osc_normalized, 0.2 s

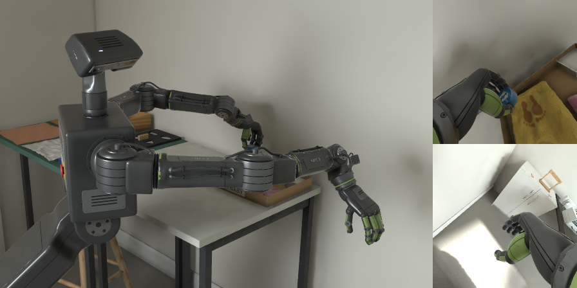R 692 -259 63, 0 3 -100, 50 -87 -3, 54, tips 15 13 124, 21 81 125, 4 81 125, -13 82 122, -28 84 109. L 635 387 109, 15 10 -98, -91 -37 -18, 40, tips 15 -18 124, 21 -73 126, 4 -74 126, -12 -67 122, -27 -69 109. Base. Camera -130 -1397 753, 31 90 -31, 95 -32 2

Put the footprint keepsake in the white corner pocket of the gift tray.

[0.000, 0.000, 0.000, 0.000, 0.000, 0.000, -0.11, 0.000, 0.000, 0.000, 0.000, 0.000, 0.000, 0.000, 0.000, 0.000, 0.000, 0.000, 0.000, 0.000, 0.000, 0.000, 0.085, -0.167, -0.001, -0.006, 0.000, -0.036, 0.48, 0.000, 0.000, 0.000, 0.000, 0.000, 0.000, 0.000, 0.000, 0.000, 0.000, 0.000, 0.000, 0.000, 0.000, 0.000, 0.000, 0.000, 0.000]
